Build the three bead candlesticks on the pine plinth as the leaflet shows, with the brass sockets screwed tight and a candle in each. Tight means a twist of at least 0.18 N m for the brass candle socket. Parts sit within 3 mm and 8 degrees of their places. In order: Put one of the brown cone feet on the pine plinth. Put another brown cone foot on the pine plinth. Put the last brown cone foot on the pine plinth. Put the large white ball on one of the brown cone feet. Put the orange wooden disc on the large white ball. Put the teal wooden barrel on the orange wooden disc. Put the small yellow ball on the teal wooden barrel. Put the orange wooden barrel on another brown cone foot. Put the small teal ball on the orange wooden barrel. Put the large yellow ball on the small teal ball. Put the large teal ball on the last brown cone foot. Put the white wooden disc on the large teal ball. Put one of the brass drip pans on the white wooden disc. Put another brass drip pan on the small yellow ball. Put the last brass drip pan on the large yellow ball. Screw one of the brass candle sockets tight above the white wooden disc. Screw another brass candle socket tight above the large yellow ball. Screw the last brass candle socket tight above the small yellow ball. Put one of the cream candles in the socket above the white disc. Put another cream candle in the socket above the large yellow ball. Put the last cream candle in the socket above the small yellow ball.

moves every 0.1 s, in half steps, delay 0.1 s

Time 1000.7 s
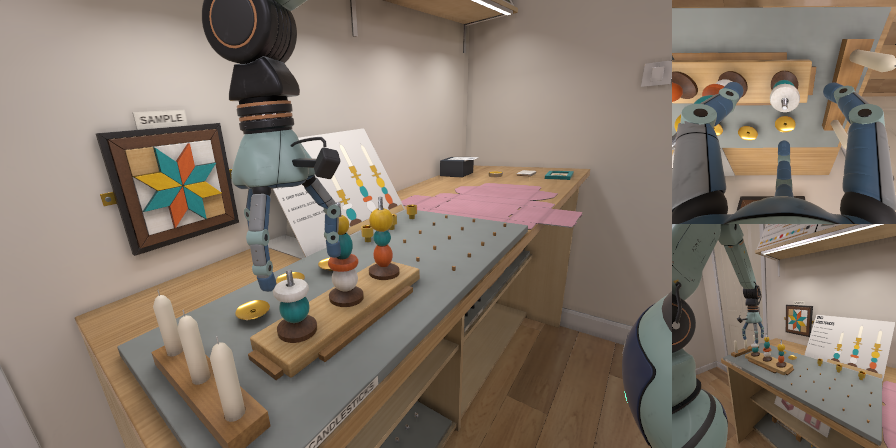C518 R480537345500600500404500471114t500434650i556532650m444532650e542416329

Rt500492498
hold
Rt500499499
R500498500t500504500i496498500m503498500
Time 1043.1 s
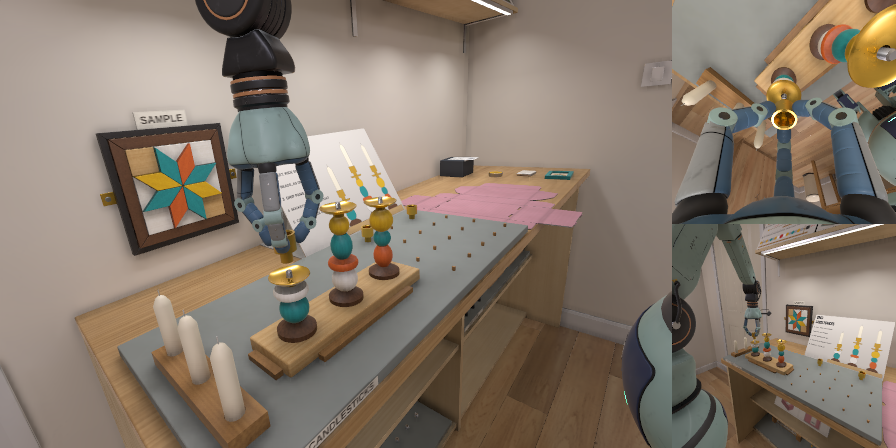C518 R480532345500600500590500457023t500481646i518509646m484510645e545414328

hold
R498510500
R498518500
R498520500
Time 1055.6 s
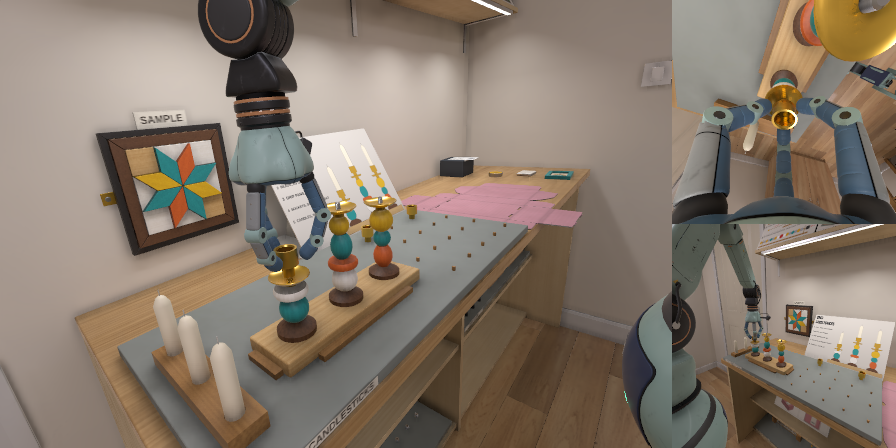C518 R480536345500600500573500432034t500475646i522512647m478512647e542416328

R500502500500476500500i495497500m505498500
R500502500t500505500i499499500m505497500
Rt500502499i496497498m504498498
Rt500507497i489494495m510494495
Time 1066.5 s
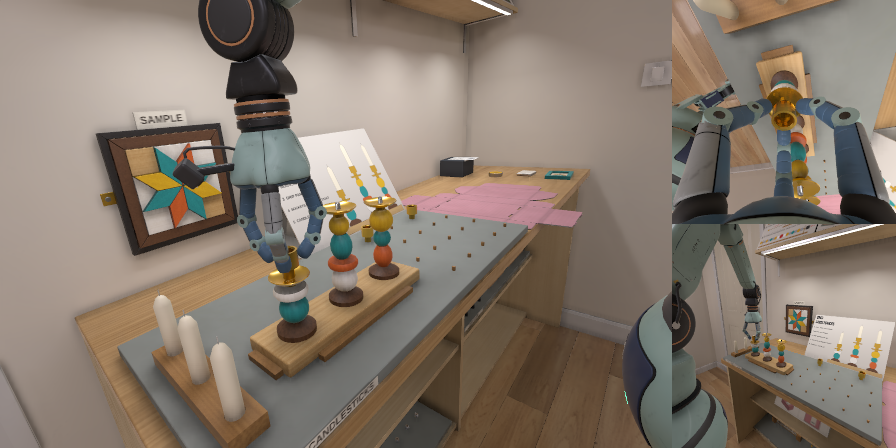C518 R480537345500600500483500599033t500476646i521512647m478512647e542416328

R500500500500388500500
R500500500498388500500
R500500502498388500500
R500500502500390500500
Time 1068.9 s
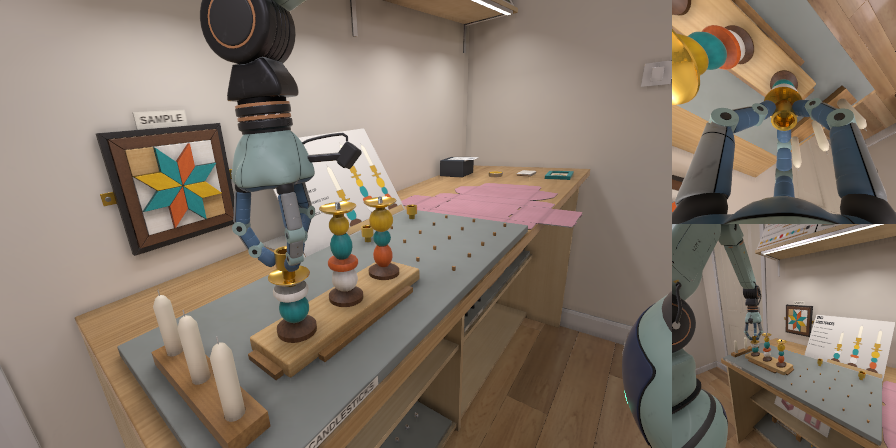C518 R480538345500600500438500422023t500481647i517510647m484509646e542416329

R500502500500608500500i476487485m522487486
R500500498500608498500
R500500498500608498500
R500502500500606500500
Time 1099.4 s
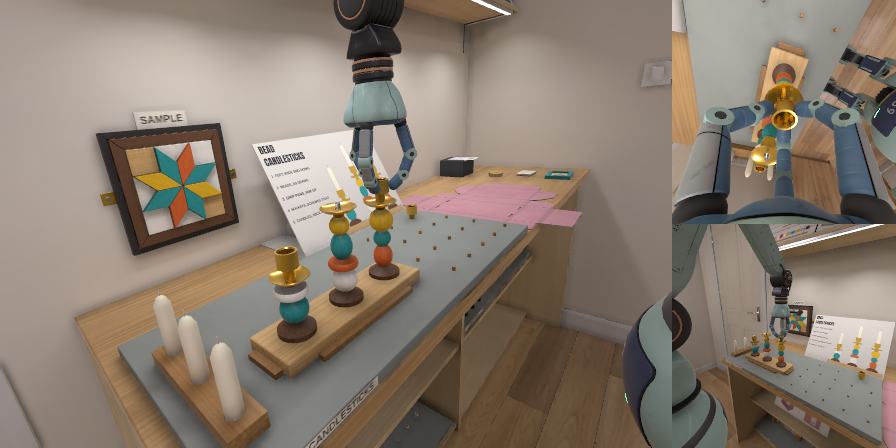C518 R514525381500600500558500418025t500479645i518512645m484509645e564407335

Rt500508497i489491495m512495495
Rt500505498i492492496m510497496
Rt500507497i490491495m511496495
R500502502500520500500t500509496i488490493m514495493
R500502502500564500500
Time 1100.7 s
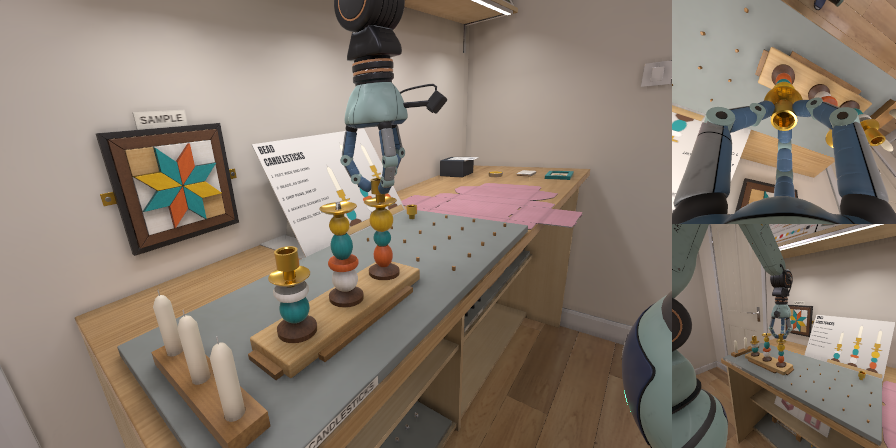C518 R514525382500600500420500440023t500479645i518509645m485510645e563408335

R500502498500618498500
R500502498500620500500
R501502496500618500500
R499502496500620500500
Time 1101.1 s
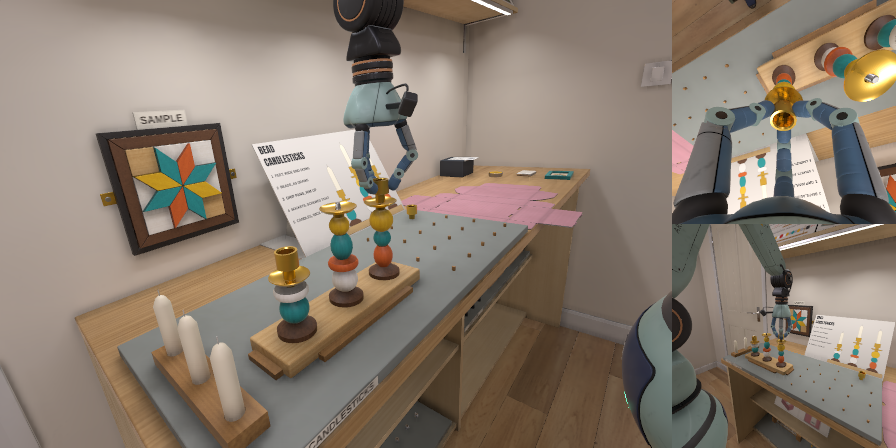C518 R514525382500600500403500524023t500479645i517510645m484509645e563408335

R499504496500618500500
R499502496500620500500i488495494m513492493
R499502496500620500500
R498504498500620500500
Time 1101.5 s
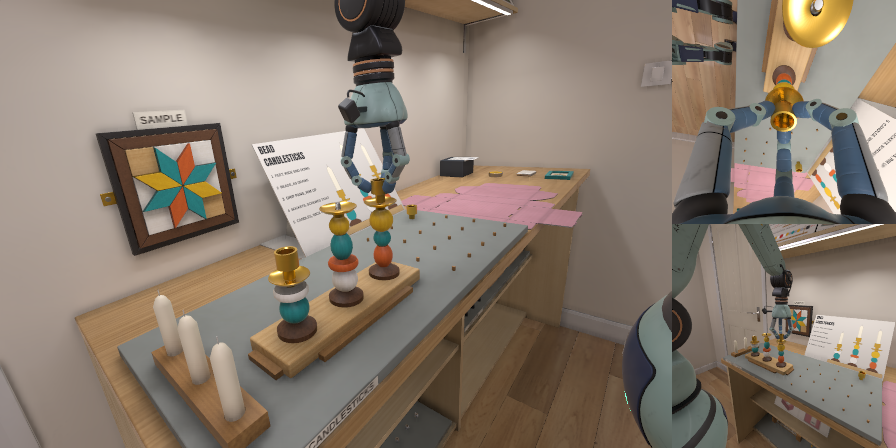C518 R515525382500600500458500591023t500480645i516510645m484509645e563408335

R498502498500618500500
R498502498500618500500
R498502498500618500500
R498502498500618500500
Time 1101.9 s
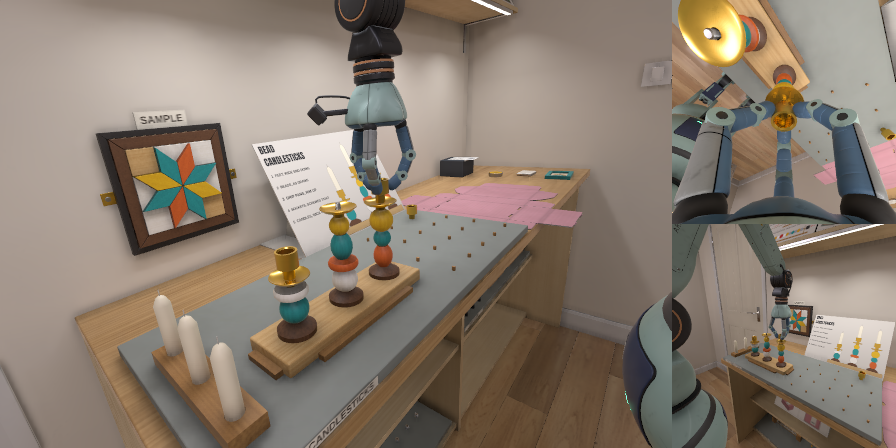C518 R515525381500600500545500589023t500480645i516511645m484510645e563408335

R498502498500618500500
R498502498500616500500
R498502498500616500500
R498502500500620500500
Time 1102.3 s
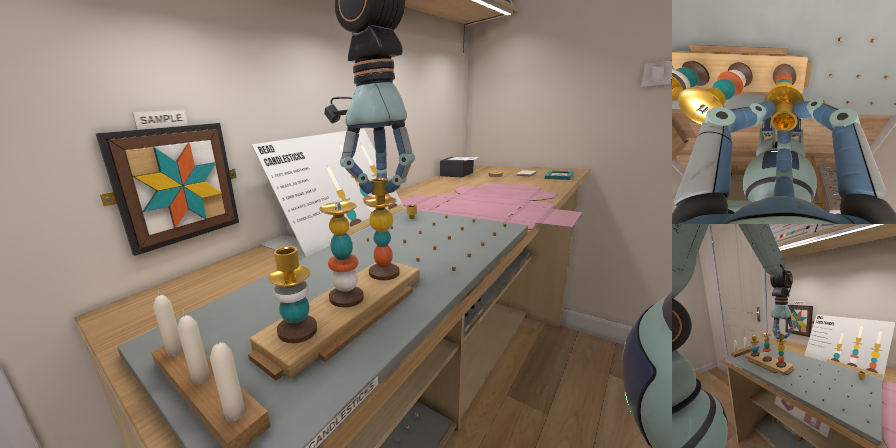C518 R515525381500600500598500522023t500480645i517511645m484510645e563408335

R498502500500600500500t500505498i492496497m508494496
R498502500500554500500t500501500i498499500m501499500
R498500500500516500500t500499500i501501500m499501500
hold
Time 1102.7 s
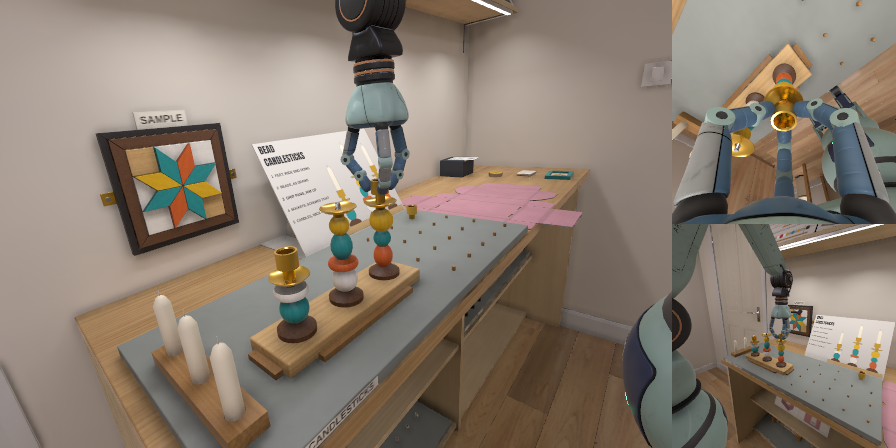C518 R515525381500600500589500455024t500479645i517511645m484510645e563408335

R498500500500482500500
R498498500500438500500
R500498500500402500500
R500500500500388500500m501499500
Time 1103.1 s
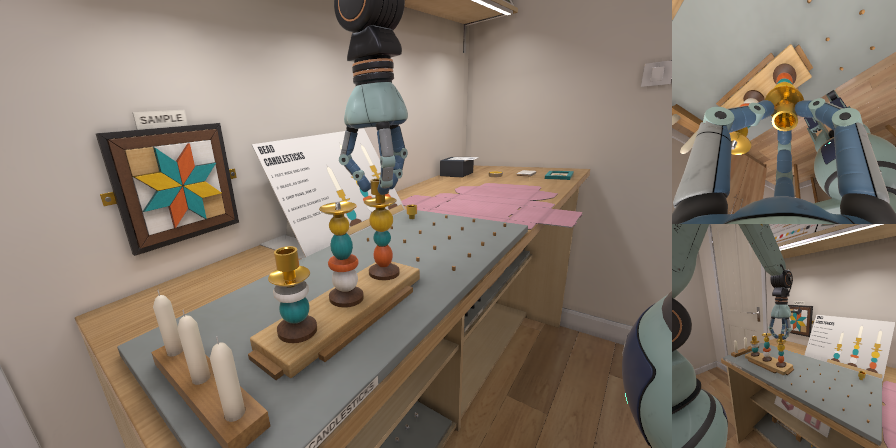C518 R514525381500600500596500473027t500479645i519513645m482511645e563408335

R500500500500390502500i499498500
R500500500500390502500
R500500500500388500500i498498499m503499499
R498500500500388500500i498498499
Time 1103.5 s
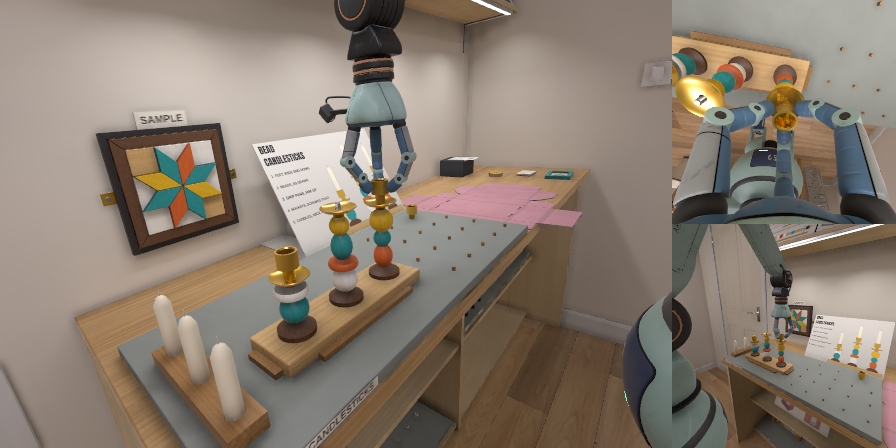C518 R515525381500600500584500554027t500479645i519512645m482510646e564407335

R498500500498390500500
R500500500498390500500m504500499
R500502500500388502500m504500498
R498500500500388502500m505500498
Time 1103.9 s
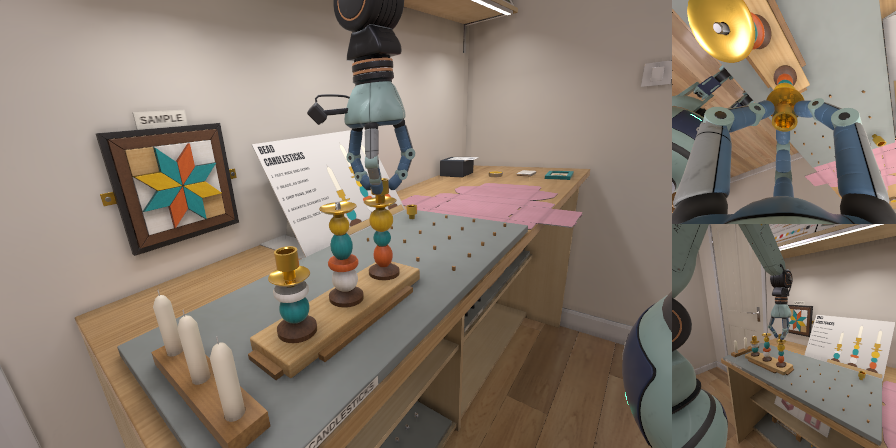C518 R515525381500600500516500599027t500479645i518512645m481510646e563408335

R498500500500390500500
R498500500500388500500m505501498
R498500500500386500500t500501500m506501498
R500500498500388500500
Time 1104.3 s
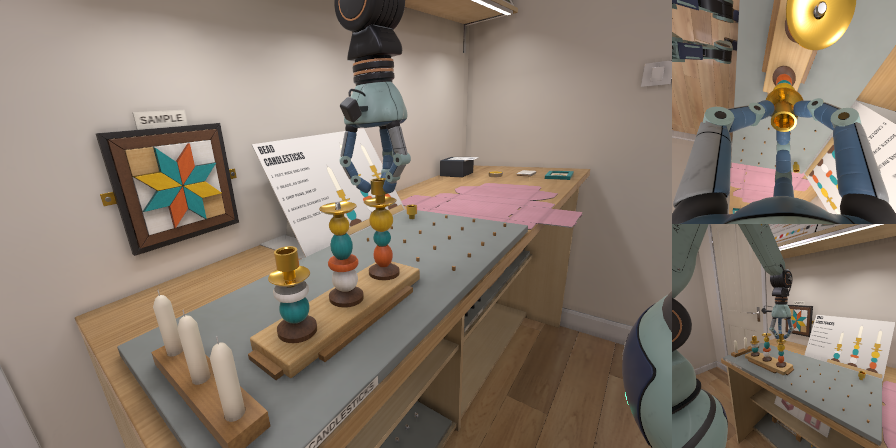C518 R515525381500600500437500577027t500478645i518511645m481510645e564407335

R500500498498388500500
R500500500498390500500
R500502500500388500500i500501500m505499499
R500500498500386500500t500502499m505498499
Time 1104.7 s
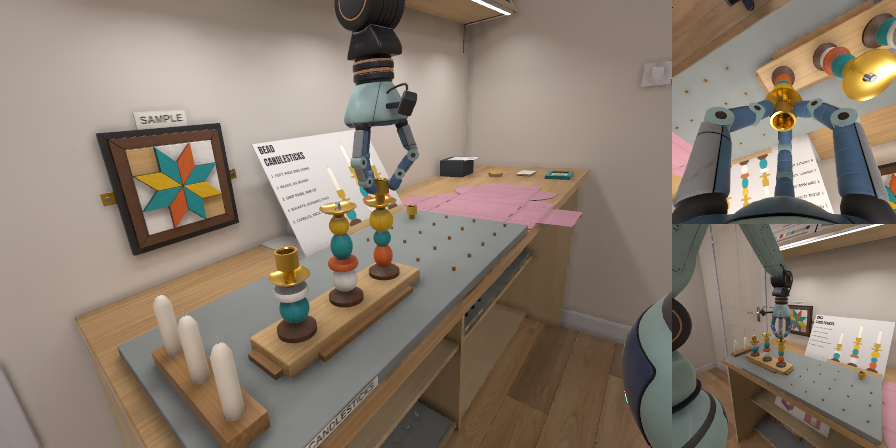C518 R515525381500600500400500505026t500478645i518511645m483512645e563408335

R500500498500388500500
R500500498500390500500
R500502498500408500500t500497501i499499501m498501501
R500502500500450500500i499498502m496501502
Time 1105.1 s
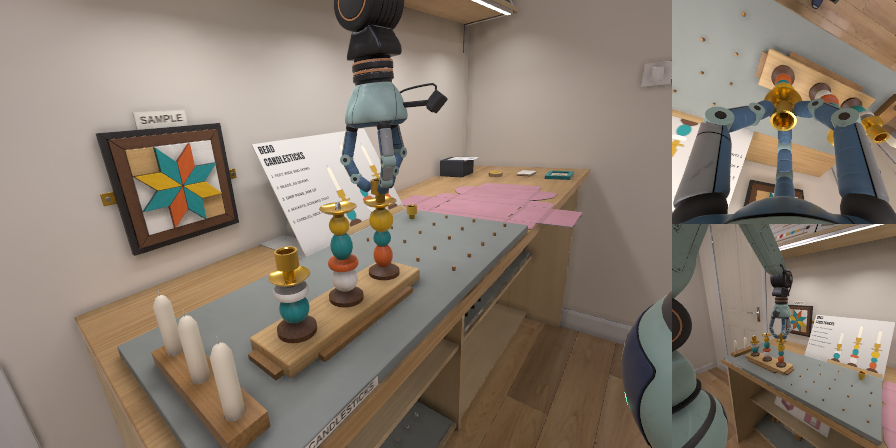C518 R514525381500600500431500428026t500478645i518512645m484511645e563408335

R500502500
Rt500498501i497498501
Rt500503499i496497498m504497498
Rt500508497i490494494m511493495
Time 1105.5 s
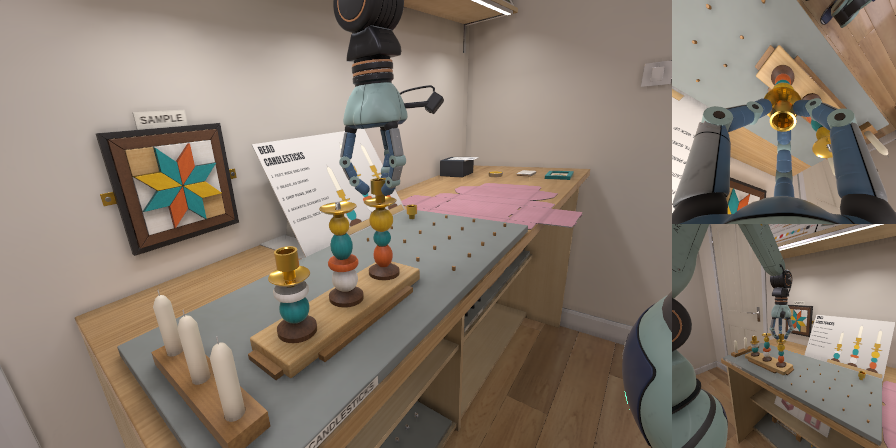C518 R514525381500600500449500414029t500475646i517510647m480512647e563408335

Rt500513495i485491491m517490492
R500500502500516500500t500510496i487492492m513493493
R500500502500558500500i486492492m513493493
R500500500500594500500t500510495i485491491m514491492
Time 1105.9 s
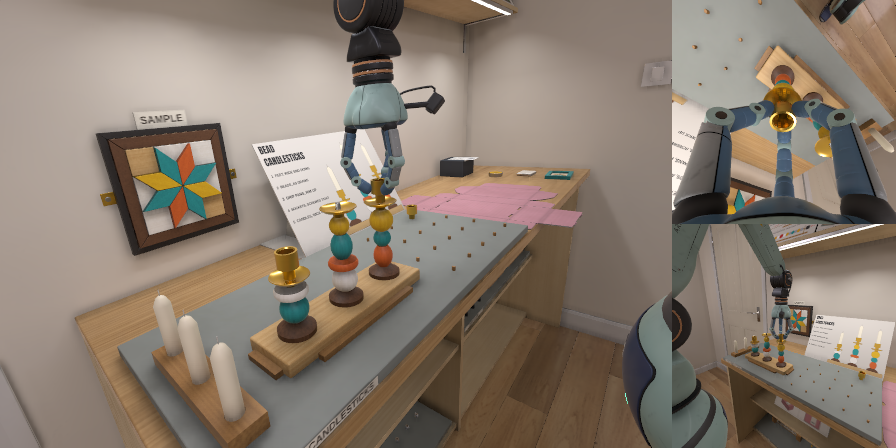C518 R514526381500600500440500420023t500479645i516509646m484510645e563408335

R500500500500604500500t500512495i482490490m515490491
R500500500500606500500t500514494i480490488m517489490
R502500500500608500500t500514493i479489487m518488488
R502500500500610500500m518488489
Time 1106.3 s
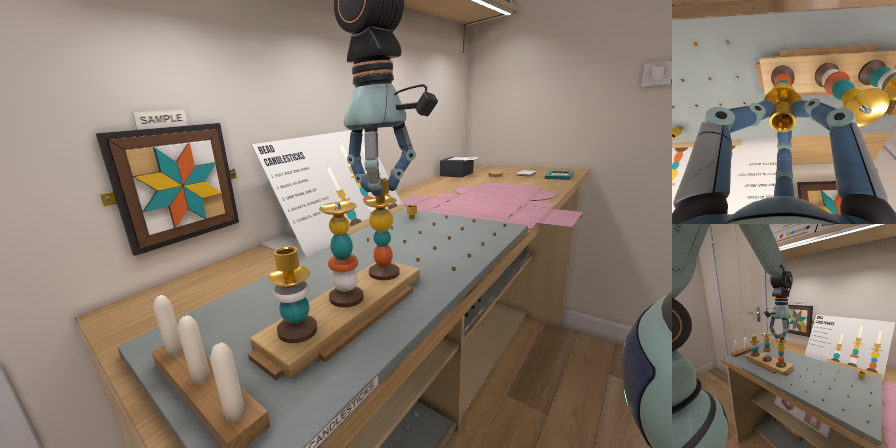C518 R514526381500600500401500486023t500479645i516509646m484510645e563408335

R500500498500608498500
R500500498500606498500
R500500498500608500500
R500500498500606500500
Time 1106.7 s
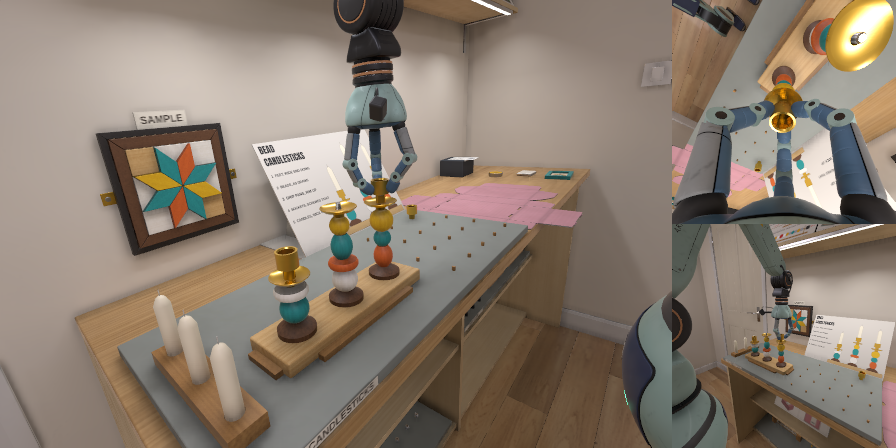C518 R514526382500600500422500563022t500479645i516509645m484509645e563408336

R500500498500608500500
R499500496500606500500
R499500496500608500500
R499500496500608500500
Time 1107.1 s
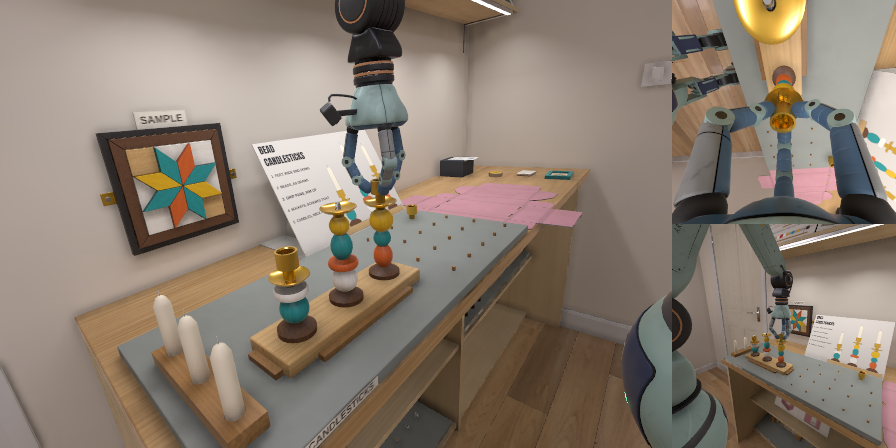C518 R515526382500600500491500600022t500480644i515510645m484510645e563408336

R499500496500608498500
R497500496500606498500
R497500496500610500500
R497500496500606500500t500513494i480489488m519488488
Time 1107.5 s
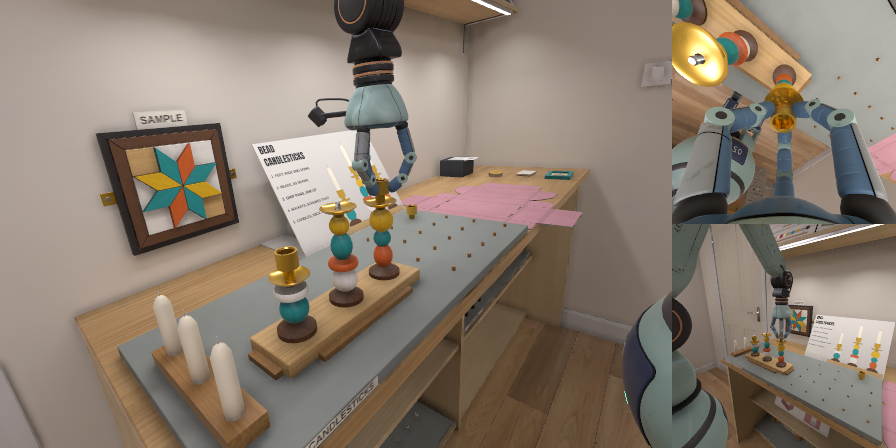C518 R515526382500600500567500574022t500480644i516510645m484510645e563408336

R497500496500606500500
R498500498500590500500
R496500499500548500500
R496500499
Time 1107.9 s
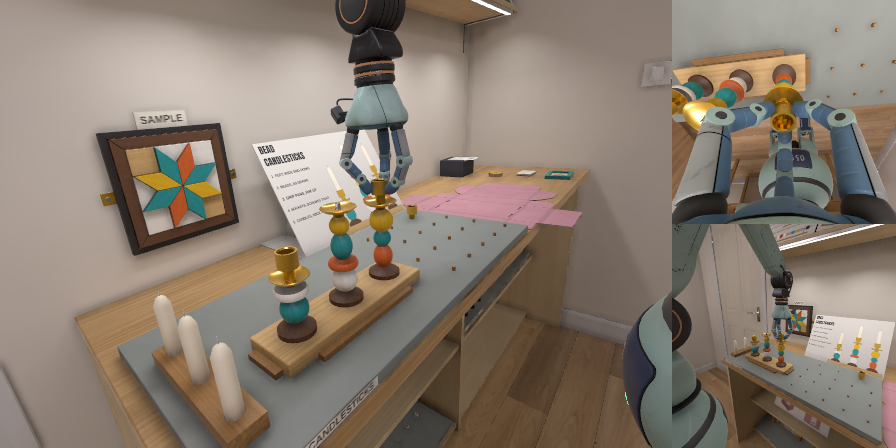C518 R515526381500600500599500514022t500480644i516510645m485510645e563408336

R498500498500502500500
hold
hold
R496500499500528500500
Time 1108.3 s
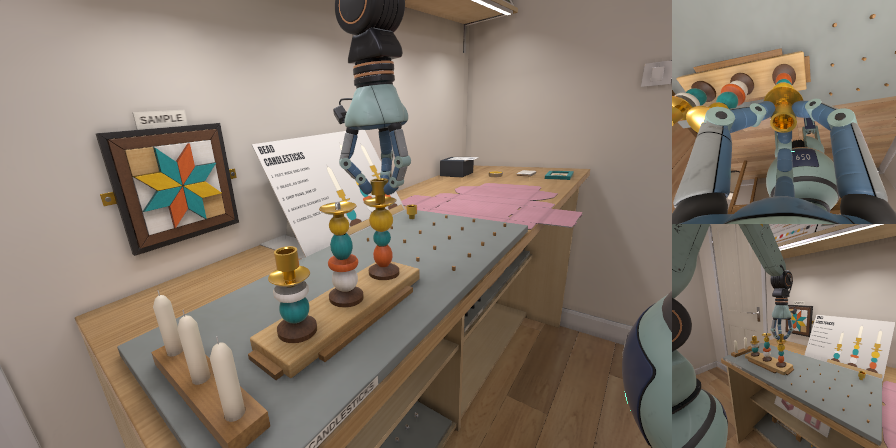C518 R515526381500600500599500511022t500480644i516510645m485510645e563408336

R496500499500556500500i478490487m518487488
R498500498500566500500
R498500498500564500500
R498500498500540500500
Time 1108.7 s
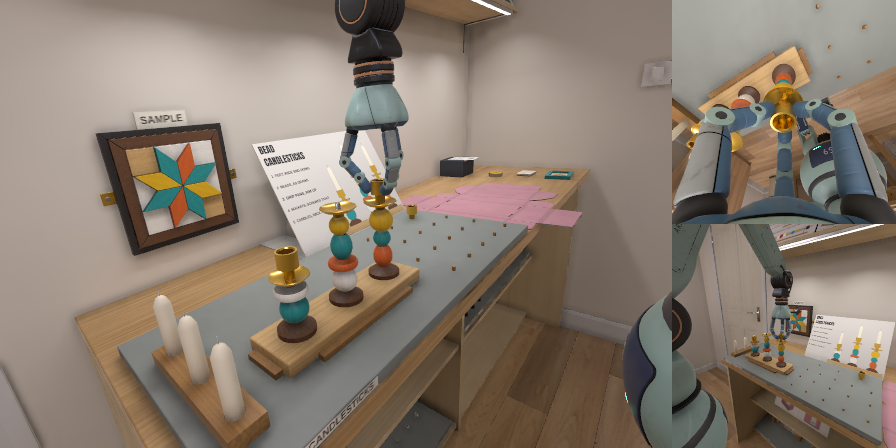C518 R515526381500600500596500471022t500480644i516510645m485510645e563408336

hold
R498500498500502500500
hold
hold
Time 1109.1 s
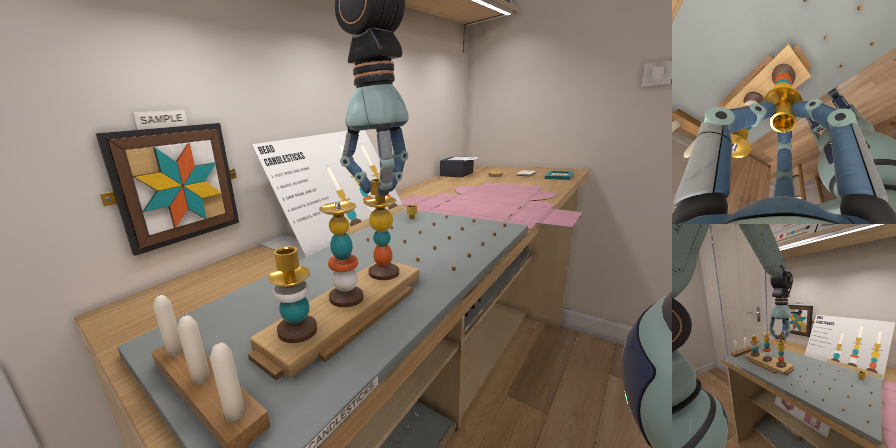C518 R515526381500600500592500460022t500480644i516510645m485510645e563408336

Rt500510496i483492492m514490492
R498498498t500503499i494497498m505497498
Rt500499500i501500500m499500500
R498498500500490500500t500499500i501501500m499501500
R498498500500448500500
R498498498500406502500
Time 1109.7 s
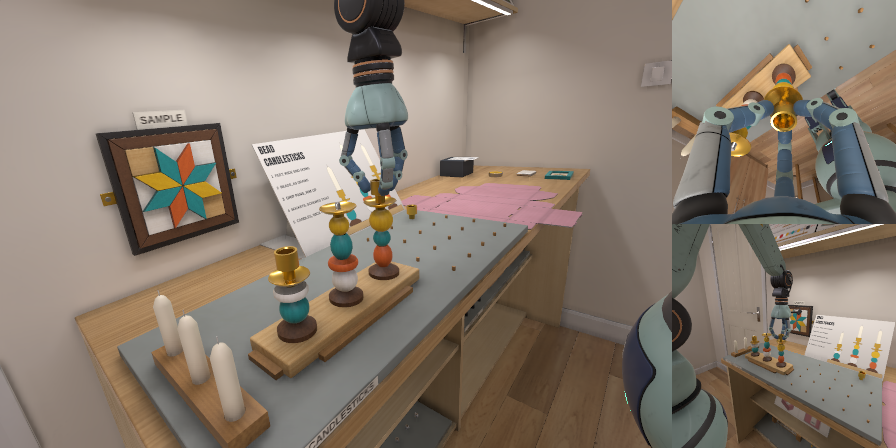C518 R515526381500600500595500468027t500478645i518511646m483511646e563408335

R498498500500388502500m501499499
R500500500500380500500t500502500i498497499
R500500500500380500500
R500500500498382500500i498497498
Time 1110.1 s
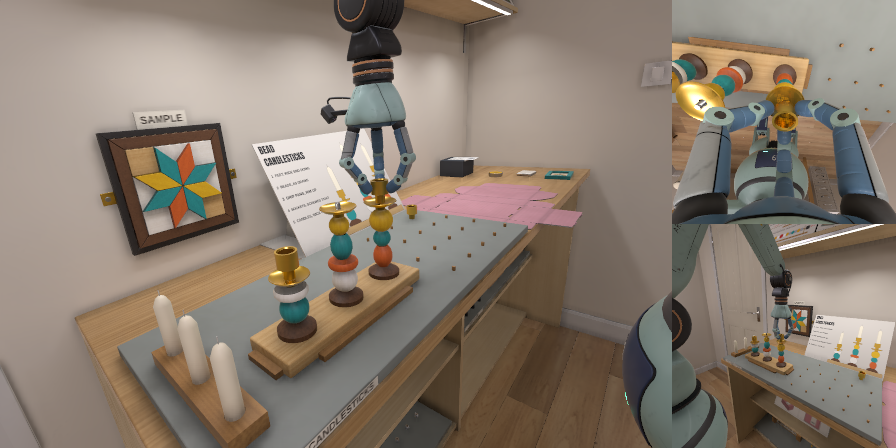C518 R515526381500600500587500550027t500479645i519512646m482511645e563408335

R500500500498384500500i497497498
R500500500500382502500t500501499m502500499
R500500500500382502500m503500499
R500500500500382500500i497497498
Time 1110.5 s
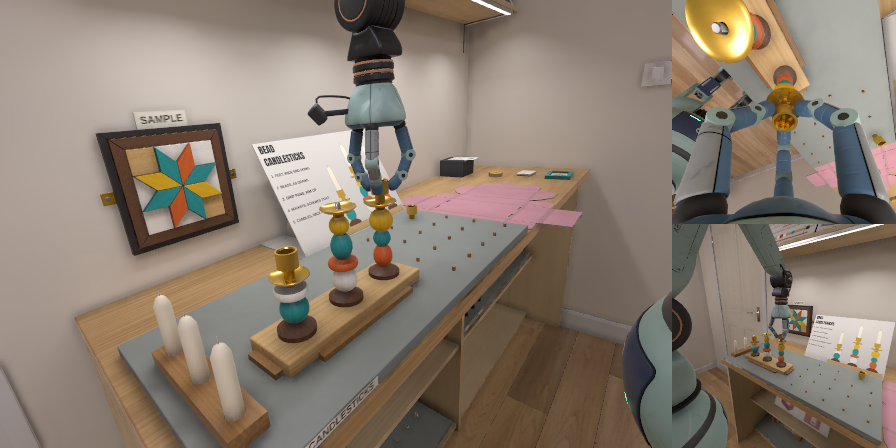C518 R515525381500600500516500599026t500479645i518512646m481510645e563408335

R498500500500382500500i497496498
R498500500498380500500m504501499
R500500500498382500500m505501499
R500500498500384500500i497497499
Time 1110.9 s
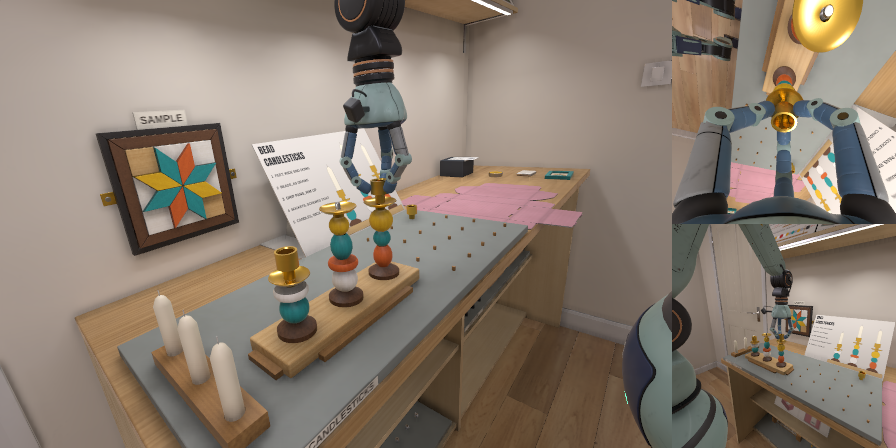C518 R515526381500600500433500574026t500479645i518510645m481511645e563408335

R500500498500380500500t500502499m505500499
R500500498500388500500t500499501i498498500m502499500
R500502500500430500500t500506498i491494496m509492496
Rt500513495i484491491m517488490
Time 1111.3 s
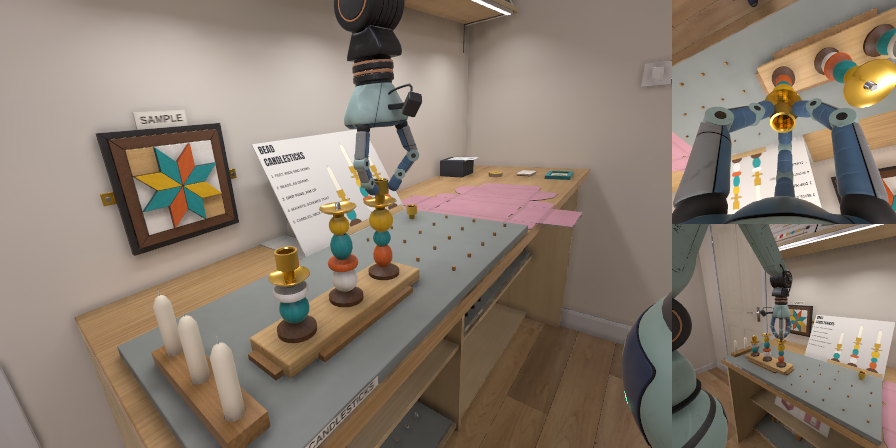C518 R515525381500600500400500501026t500478645i517510645m482512646e563408335

hold
R500502500t500509496i489494494m513492493
hold
Rm512492494
R500500500500506500500t500512494i486492492m515490491
R500502500500534500500t500510496i488493494m513491493
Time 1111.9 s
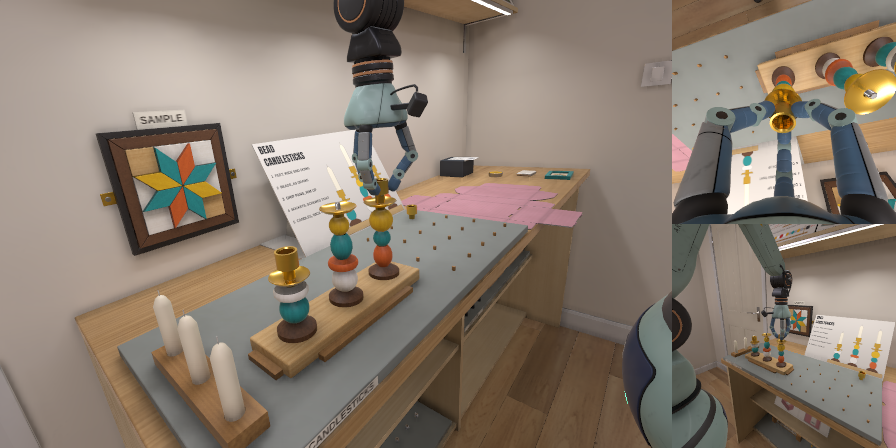C518 R514526381500600500400500497023t500480645i516509645m483510645e563408335

R500502500500566500500t500509497i489494495m512492494
R500502500500582500500t500510496i488493494m513491493
R500502500500586500500t500512494i486492492m515490491
R500502500500586500500t500514494i484491491m517488490
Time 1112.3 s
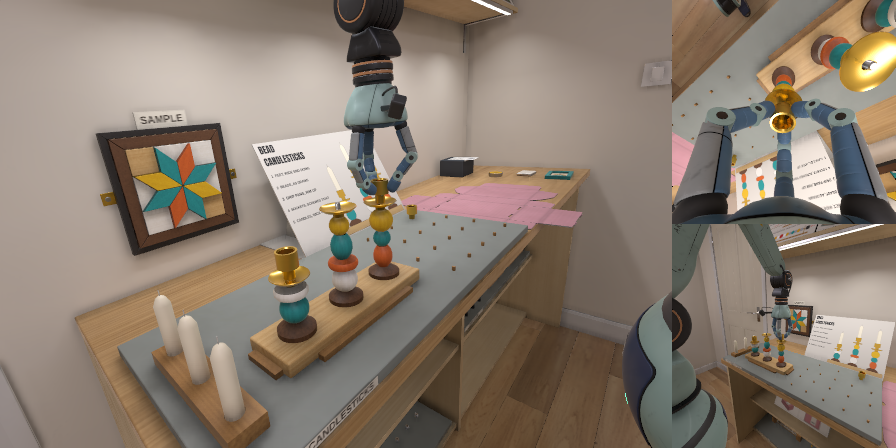C518 R514526381500600500407500538023t500480645i516509645m483510645e563408335

R500502500500580500500t500514493i483490490m518488489
R500502498500550500500
hold
hold
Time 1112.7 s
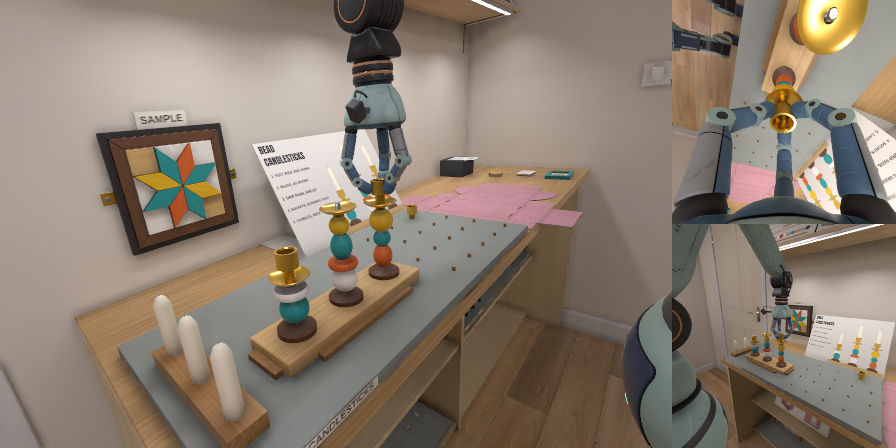C518 R514526381500600500439500580023t500480645i516509645m483510645e563408335

hold
R502502500500548500500
R500502500500598500500
R500502498500618500500
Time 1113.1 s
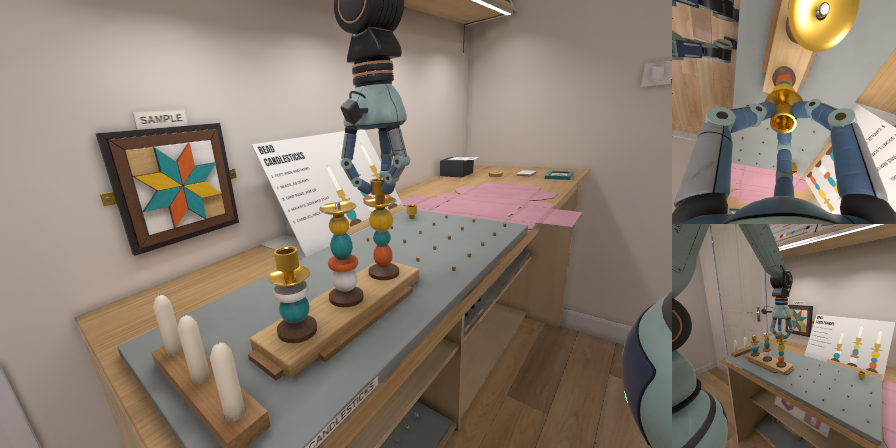C518 R514526381500600500452500588022t500480644i516509645m483511645e563408335

R500502498500612500500
R500502498500570498500
hold
R500502498500504500500
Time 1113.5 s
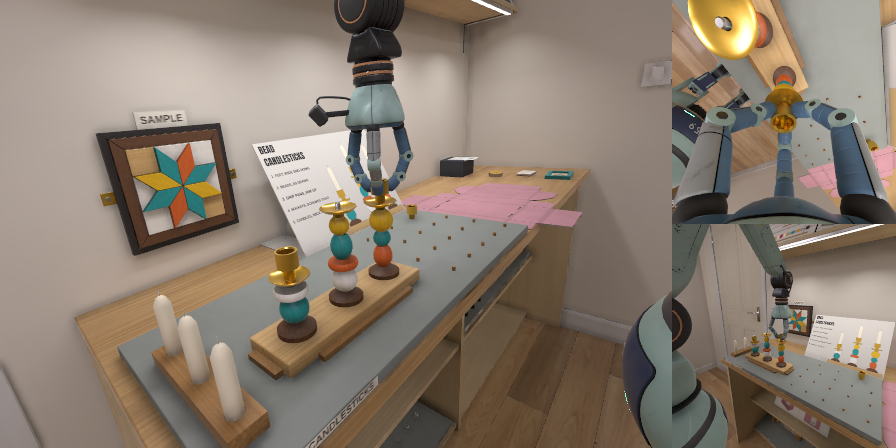C518 R514526382500600500523500597022t500481644i516509645m483511645e563408336

Rm518486489
hold
R500502498500506500500
R502502498500548500500
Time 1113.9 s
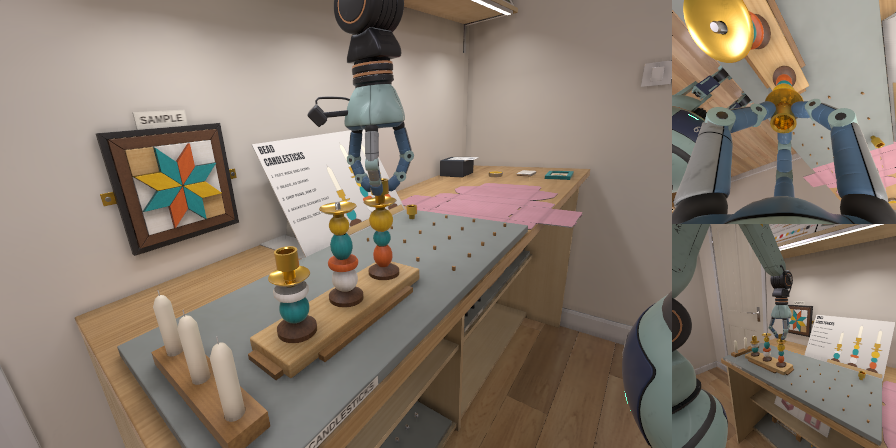C518 R514526382500600500525500597022t500481644i516509645m483510645e563408336

R500502498500592500500
R499502496500612500500
R499502496500610500500
R499502496500570500500
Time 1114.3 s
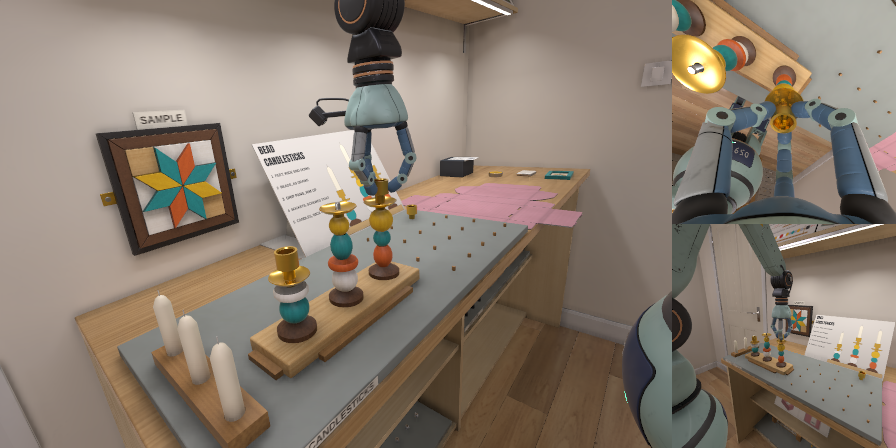C518 R515526382500600500573500568022t500481644i516509645m483510645e563408336

R500502498500526500500
hold
hold
R497502496500548498500
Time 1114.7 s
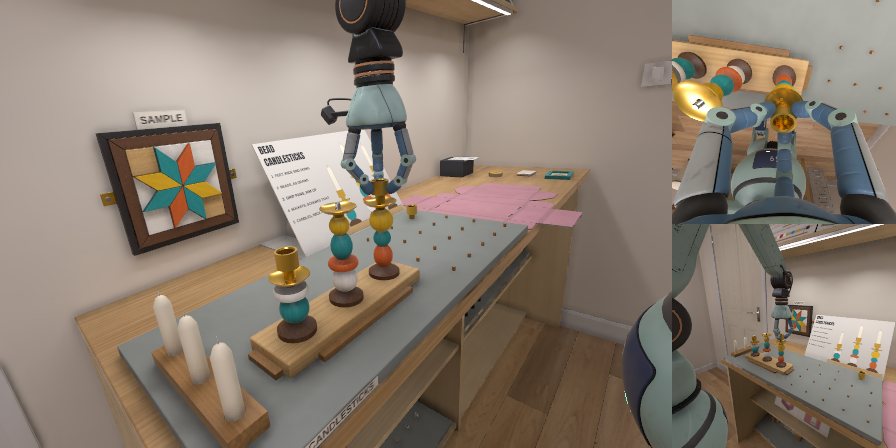C518 R515526382500600500591500541022t500481644i516509645m483510645e563408335

R497502496500598498500
R497502496500616500500
R497502496500610500500
R498502498500570500500
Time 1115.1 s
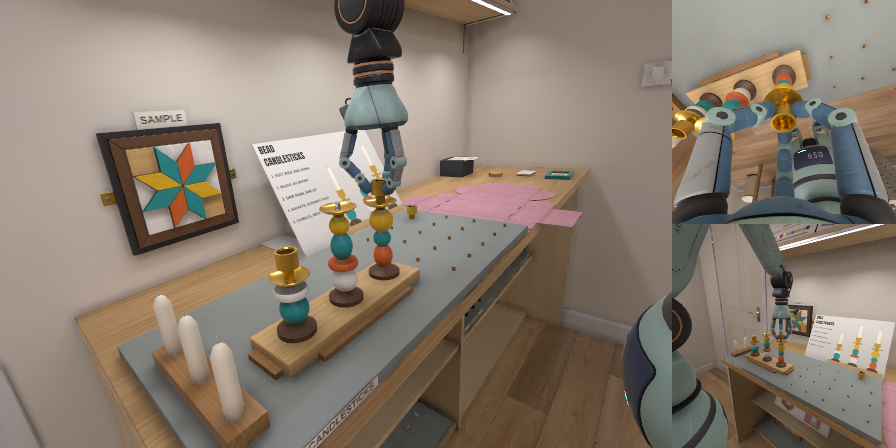C518 R515526382500600500599500485022t500481644i516509645m484511645e563408336

R498502498
R498502498500504500500
Ri482491490m516486489
hold
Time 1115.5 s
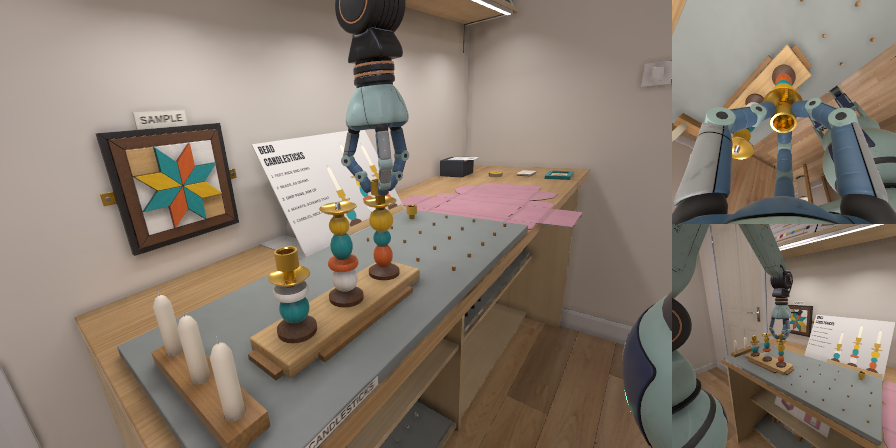C518 R515526381500600500590500455022t500480644i517509645m484510645e563408336

Rt500510495i486493493m513489492
Rt500504499i495497498m505496498
R498500498t500499500i501500500m499501500
Rt500499500
R498500498500490500500
R498498498500450500500
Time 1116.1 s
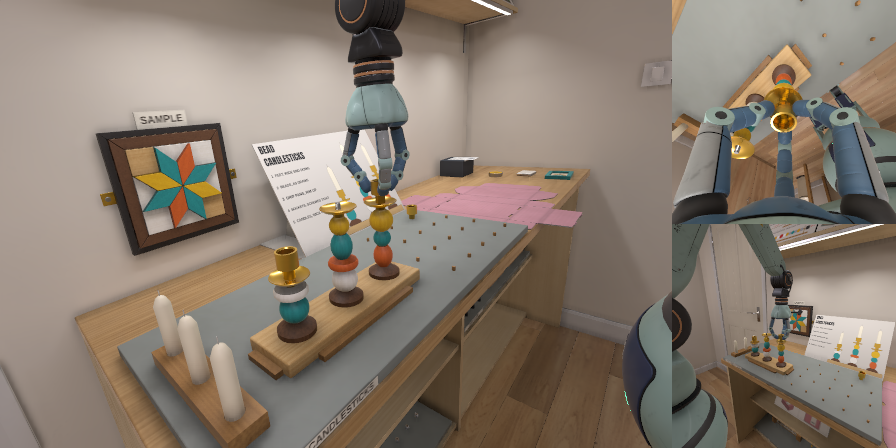C518 R515526381500600500589500455026t500479645i518510645m483512645e563408335

R498498500500406500500
R498500500500386500500
R500500500498382502500
R500500500498380502500t500501500i498497499
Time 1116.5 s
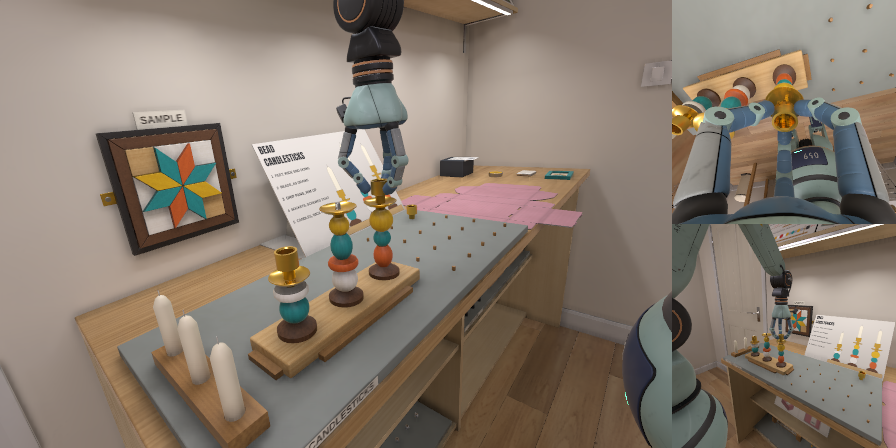C518 R514526381500600500599500513027t500479645i519511645m482511645e563408335

R500500500500380500500i497497499m501500500
R500500500500384500500m502499500
R500500500500384500500
R500500500500380500500i497497498m503499499
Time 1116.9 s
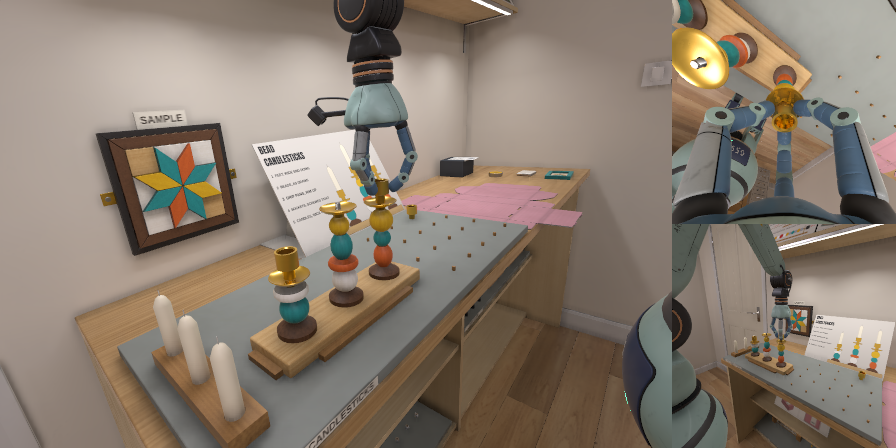C518 R514526381500600500552500585027t500479645i519510645m481511645e563408335

R500500498498382500500
R500500500498384500500t500501499
R500500500498384502500m504500499
R500500500500382502500
